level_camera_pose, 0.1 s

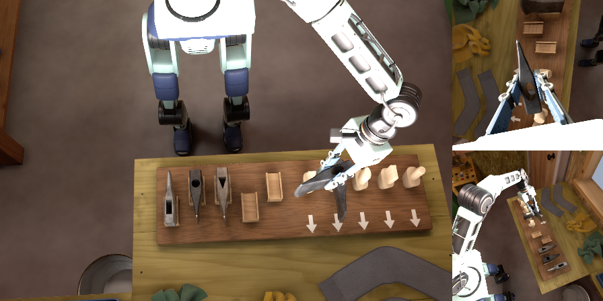R 246 1036 318, -32 92 -23, -38 9 92, 30. Base. Camera 1262, 0 94 35, 100 0 0
R561759330468592477462509592030 B500500500

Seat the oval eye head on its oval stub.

R567758331473592471439507579000
